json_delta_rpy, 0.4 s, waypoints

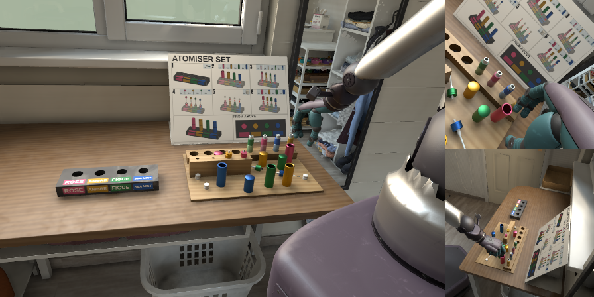R 528 -263 111, 3 0 -100, 100 -8 3, 36, tips 15 21 125, 23 73 126, 6 72 125, -10 40 66, -21 39 60. Camera -31 339 479, 76 -45 -47, -48 -87 7

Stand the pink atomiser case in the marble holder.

{"arm": {"position": {"x": 17.9, "y": 1.5, "z": 10.0}, "rotation": {"roll": 0.1, "pitch": -0.6, "yaw": 28.5}, "thumb": {"thumb_x": -0.1, "thumb_y": 0.0, "thumb_z": -0.7}, "index": {"index_x": 0.0, "index_y": 0.2, "index_z": 0.0}, "middle": {"middle_x": 0.0, "middle_y": 0.1, "middle_z": -0.5}, "ring": {"ring_x": -0.1, "ring_y": 0.2, "ring_z": 0.5}, "little": {"little_x": 0.6, "little_y": 0.0, "little_z": -0.4}}}
